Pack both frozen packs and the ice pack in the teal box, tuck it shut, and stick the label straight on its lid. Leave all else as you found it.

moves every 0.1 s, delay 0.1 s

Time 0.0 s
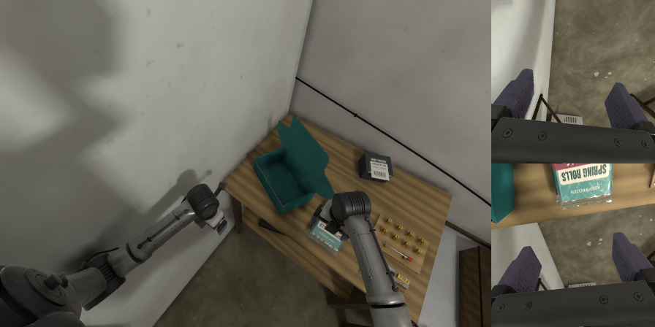C557 R570682304500600500580500440094e575635222 L470691311500600500580500440094e406657261 E537557

hold
R492503484 L503501493
R481507458 L507503483
R472511437 L510505474
R469512431 L510505471
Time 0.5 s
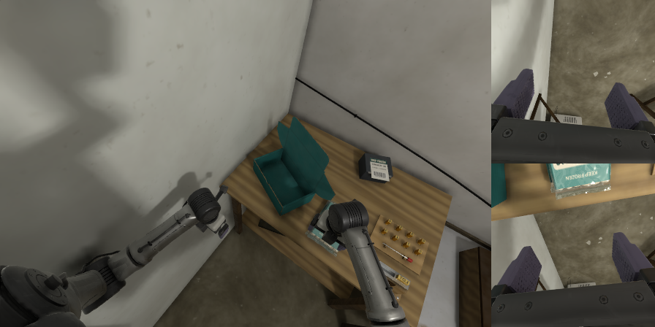C557 R564684290500600500580500440094e576643209 L472692305500600500580500440094e407658258 E537557

R468511434 L511504474
R468511434e500518443 L510504475
R468512432e499514443 L511505473
R469511432e497510443 L511504473
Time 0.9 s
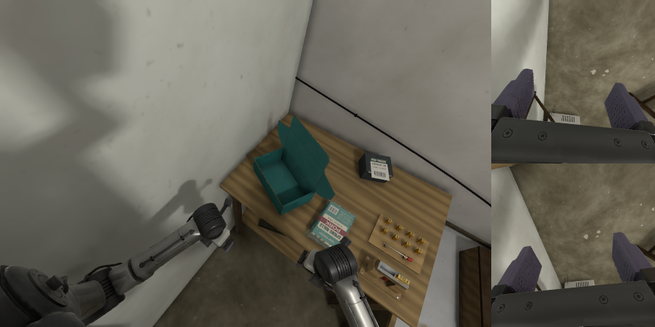C557 R551688263500600500580500440094e577651186 L476693294500600500580500440094e408660251 E537557

R469511434e495507443 L511504473
R469511434e494504444 L511504474
R469511433e493501445 L511505474
R469511434e493497445 L510505473
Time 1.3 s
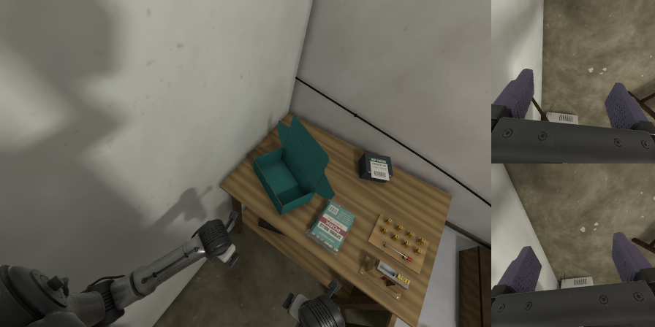C557 R540692239500600500580500440094e575653168 L480695285500600500580500440094e409660246 E537557

R476508450 L508503479
R488504475
L501500500
hold
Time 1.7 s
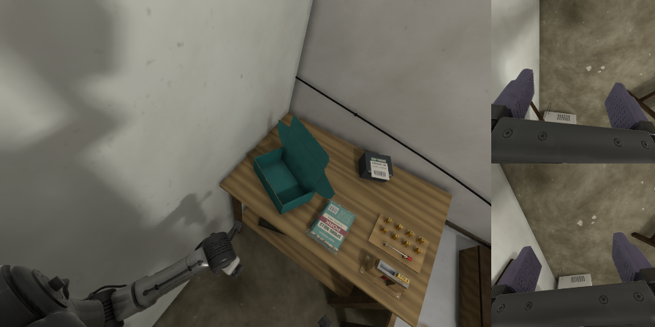C557 R532695222500600500580500440094e573651152 L483696278500600500580500440094e411661242 E537557

hold
hold
B500500501
B503500506
